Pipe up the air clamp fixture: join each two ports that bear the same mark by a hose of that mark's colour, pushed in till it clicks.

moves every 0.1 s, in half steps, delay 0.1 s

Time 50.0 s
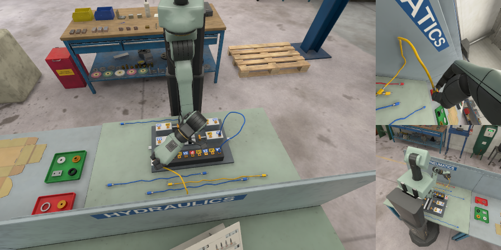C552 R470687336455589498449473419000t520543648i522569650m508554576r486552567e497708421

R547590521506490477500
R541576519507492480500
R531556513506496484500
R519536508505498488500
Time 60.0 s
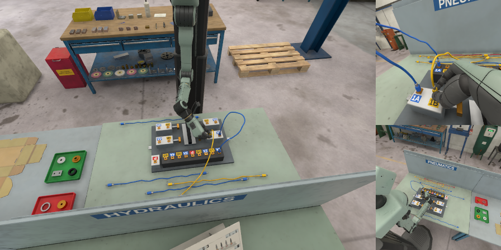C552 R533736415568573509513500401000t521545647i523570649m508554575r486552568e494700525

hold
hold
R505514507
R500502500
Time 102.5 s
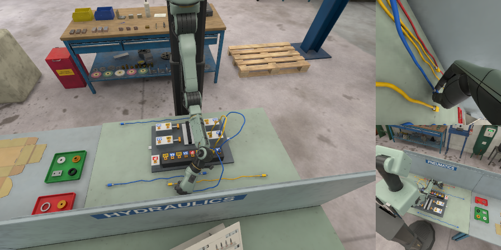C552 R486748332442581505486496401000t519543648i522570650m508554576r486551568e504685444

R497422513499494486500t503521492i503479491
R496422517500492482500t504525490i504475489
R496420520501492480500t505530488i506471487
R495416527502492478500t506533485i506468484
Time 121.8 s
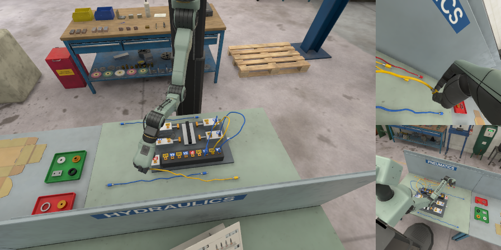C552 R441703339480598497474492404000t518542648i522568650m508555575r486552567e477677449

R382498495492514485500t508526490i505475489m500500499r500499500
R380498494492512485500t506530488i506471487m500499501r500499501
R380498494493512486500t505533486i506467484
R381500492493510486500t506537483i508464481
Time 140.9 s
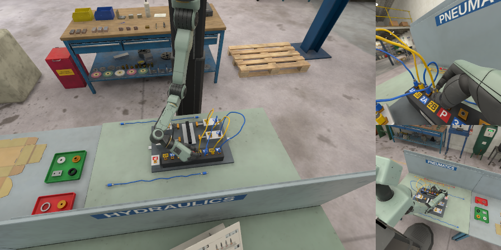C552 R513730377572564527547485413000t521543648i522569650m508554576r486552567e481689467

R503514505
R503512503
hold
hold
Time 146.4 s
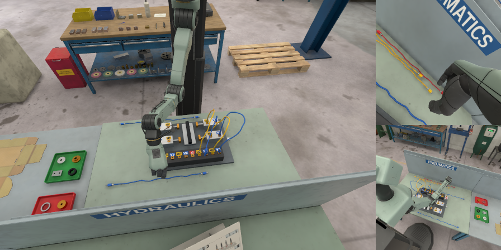C552 R466707340491600498525500403032t519521649i520591650m508553589r486549579e479677448

B528500500
B533500500
B529500500
B516500500
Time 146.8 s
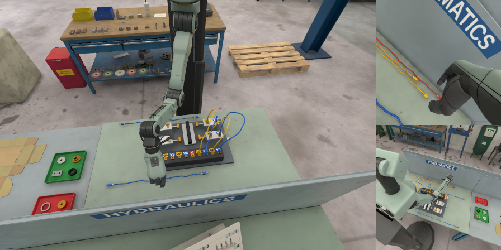C552 R466709326491600498525500403032t519521649i520591650m508553589r486549579e478677436

hold
R501488514
hold
hold
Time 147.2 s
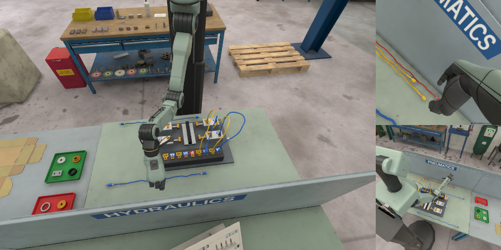C552 R466706327491600497525499403032t519521649i520591650m508553589r486549579e478677434

hold
hold
hold
hold
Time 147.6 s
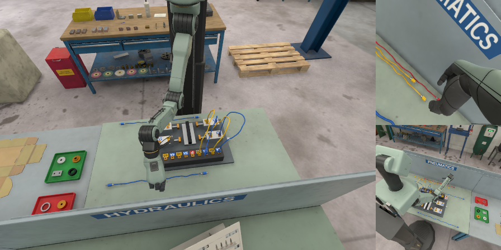C552 R466708326491600498525500403032t519521649i520591650m508553589r486549579e478677434

hold
R500502484498502509500
R499506470495506519500
R500522469493510530500
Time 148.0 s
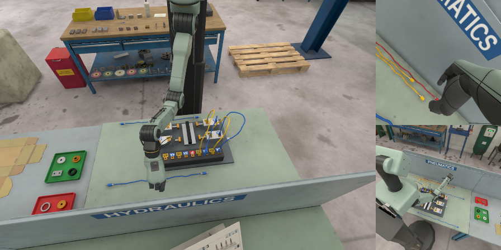C552 R465708323485599496523500403032t519521649i520591650m508553589r486549579e480677434

R499540473489512541500
R498560477488512545500
R497572482488512545500
R496576483490510544500
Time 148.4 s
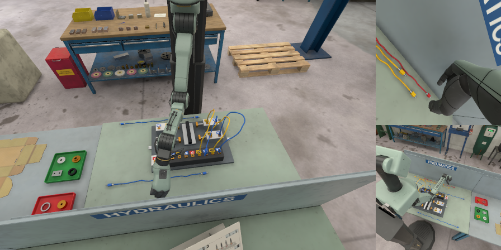C552 R463718318458591493514499401032t519521649i520591650m508553589r486549579e486679435

R494576485492508538500
R496568486493506530500
R499554492493504520500
R501540496497502510500
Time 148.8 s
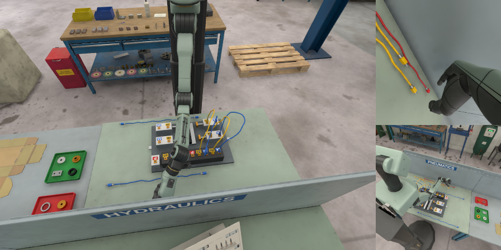C552 R461734314435576492508497400032t519521649i520591650m508553589r486549579e493679434

R498520499499500504500
R498504499499500502500
R500500500
hold
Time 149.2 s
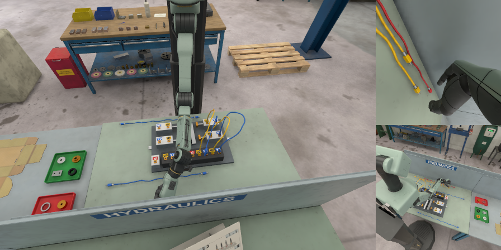C552 R461736314434574492508496400032t519521649i520591650m508553589r486549579e494678434

hold
hold
R500480500500500503500
R501458498501502506500
R503440497504504508500
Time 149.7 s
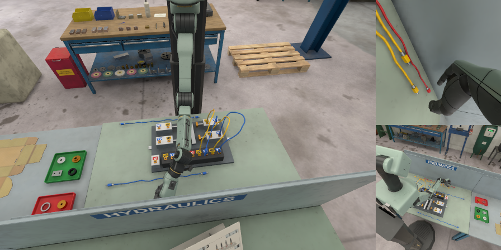C552 R461733314432573492508496400032t519521649i520591650m508553589r486549579e494678434

R503434497505504512500
R503444497504504511500
R501464498
R500482497502502504500
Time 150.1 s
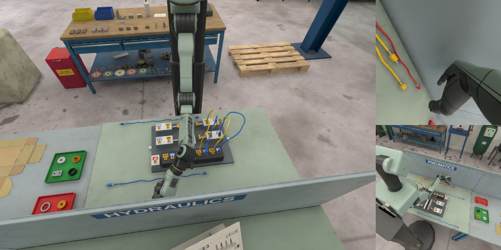C552 R461721314427569495505499400032t519521649i520591650m508553589r486549579e496677432

R498494499502500501500
hold
R500500500500500500500
hold
R502510501e500510500
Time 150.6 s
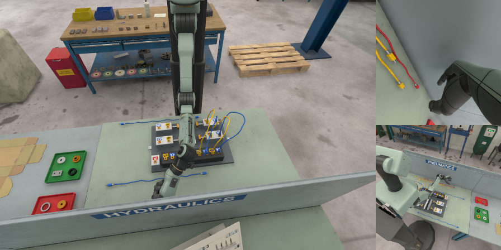C552 R461719313427568496505500400032t519521649i520591650m508553589r486549579e496676432

R500526500e500528500
R500542500e500540500
R500548500e500542500
R500548500e500540500
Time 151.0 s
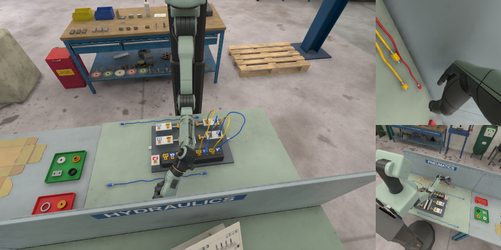C552 R461726313427568496505500400032t519521649i520591650m508553589r486549579e496684432

R500542500e500540500
R500530500e500540500
Re500526500
hold
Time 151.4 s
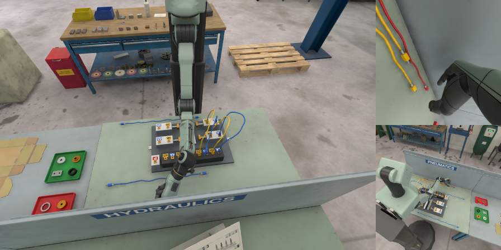C552 R461734313427568496505500400032t519521649i520591650m508553589r486549579e496692432

hold
hold
hold
R500510500496500502500
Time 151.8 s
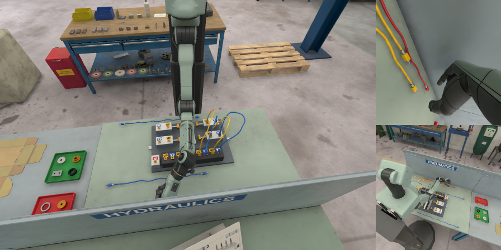C552 R461734313427568496505500400032t519521649i520591650m508553589r486549579e496691432

R499518502492500504500
R500516503
R502506501497500500500
R500502500
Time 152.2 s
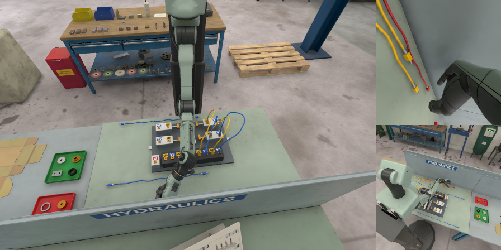C552 R461737313426567494505496400032t519521649i520591650m508553589r486549579e496693433

hold
hold
hold
R499526502t500504500i500496500
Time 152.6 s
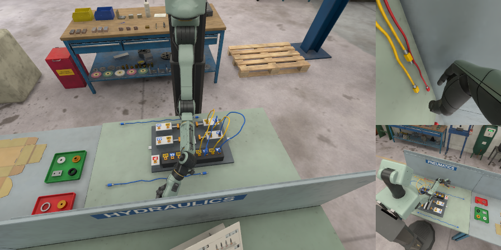C552 R461737313426567493505496400032t519521649i520591650m508553589r486549579e496693433

R499552502500498500500t500507500i500493500
R499560502t500510500i500490500
R500554500500496500500t500511500i501489500
R502544501t500510500i501489500
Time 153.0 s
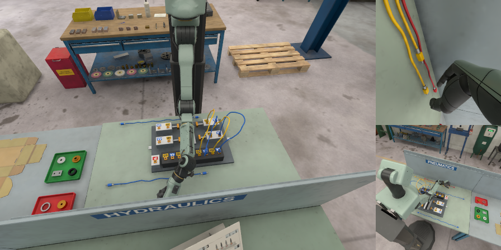C552 R461749314426567492507496400017t520531649i520581650m508553589r486549579e496692433

R500532503t500510500i501489500
R500520500t500510500i501494500
R500512500t500503500i501494500
Rt500503500
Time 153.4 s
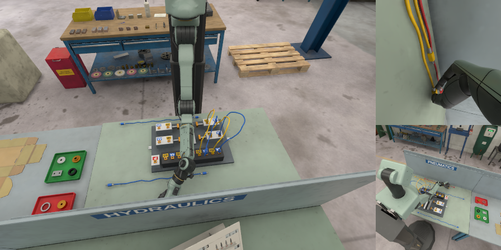C552 R461754314426567492507496400002t519541649i521572651m508553589r486549579e496691432

R500502500t501513495i502484494m500500499r500500499
Rt503528489i505471487m500499496r500500496
Rt504531486i506470485
Rt504529488i505472487m500500496r500500496
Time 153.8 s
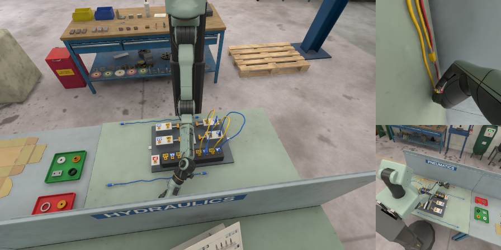C552 R461754314426567492507496400000t519542648i522569650m508552587r486549577e496691431

Ri505471487m500500496r500500497
Rm500500496r500500497
Rt506527489i505473488m500500496r500501497
Rt506524491i505475489m500500496r500501497
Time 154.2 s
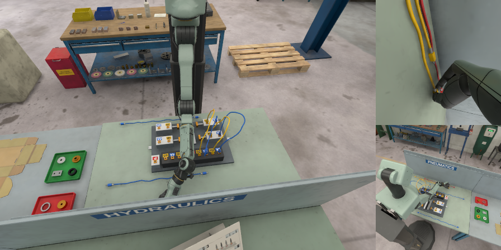C552 R461754314426567492507496400000t518543648i522569650m508552581r486549572e496691432

Rt505522492i504477491m500500496r500501497
R500496500t505525490i505475489r500501497
R500478500t507535484i507465482m500501498
R500454500501502498500t507536483i508464481m500501498r500501498
